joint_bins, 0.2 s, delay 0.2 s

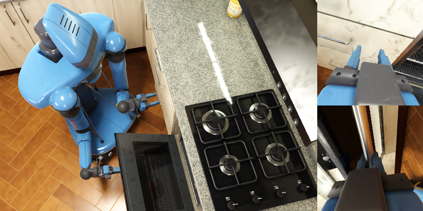R joints 46 -11 114 77 -91 13, 440 -279 476, 73 65 -22, -16 -15 -98, 22. L joints -48 3 136 -92 -109 41, 396 176 658, 55 80 -23, 82 -57 0, 50. Torso joints 188. Camera 854 -567 2338, -22 38 -90, 84 53 2

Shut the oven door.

106 142 146 110 131 163 45 128 128 128 128 128 128 136 128
